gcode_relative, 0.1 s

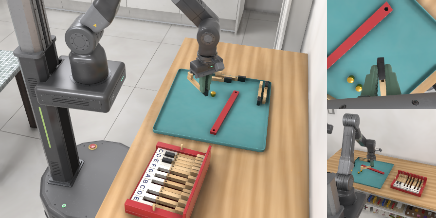R 525 -45 133, 0 0 -100, -77 -64 0, 11. Base. Camera 610 -1197 965, -16 76 -63, 98 20 -1

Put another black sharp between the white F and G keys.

G91 G1 X-3.8 Y-18.2 Z0.5 A0.1 B0.0 C-7.6 S0.2
